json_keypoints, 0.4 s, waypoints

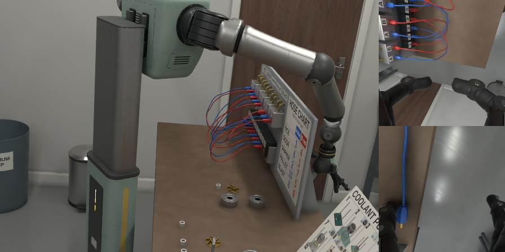R 542 -394 18, 3 -2 -100, 98 -21 3, 126, tips 0 -76 145, 23 102 129, 0 74 147, -23 103 129. L 407 290 426, 27 -14 -95, -81 49 -30, 26, tips 0 22 129, 23 -101 130, 0 -21 131, -23 -103 129. Base. Camera -812 -1437 818, 54 77 -34, 83 -55 9
{"right": {"points": [538.4, -391.8, 137.4, 470.2, -378.6, 15.4, 613.0, -409.2, 19.6], "thumb": [0.0, -76.5, 144.6], "index": [23.0, 102.2, 129.4], "middle": [0.0, 73.9, 146.7], "ring": [-23.0, 102.9, 128.9]}, "left": {"points": [374.6, 307.7, 540.0, 388.1, 301.6, 418.7, 425.3, 279.1, 432.6], "thumb": [0.0, 22.5, 129.3], "index": [23.0, -101.3, 130.4], "middle": [0.0, -20.8, 130.8], "ring": [-23.0, -102.8, 129.1]}, "base": [0.0, 0.0, 0.000]}

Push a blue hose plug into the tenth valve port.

{"right": {"points": [538.2, -391.7, 141.4, 471.0, -378.8, 19.2, 612.1, -408.9, 23.8], "thumb": [0.0, -70.6, 144.5], "index": [23.0, 102.5, 129.9], "middle": [0.0, 68.9, 146.7], "ring": [-23.0, 102.1, 129.9]}, "left": {"points": [374.2, 308.1, 539.8, 388.3, 301.0, 418.6, 425.4, 278.5, 432.9], "thumb": [0.0, 22.5, 129.4], "index": [23.0, -103.1, 129.4], "middle": [0.0, -20.9, 130.7], "ring": [-23.0, -102.8, 129.2]}, "base": [0.0, -0.2, 0.000]}
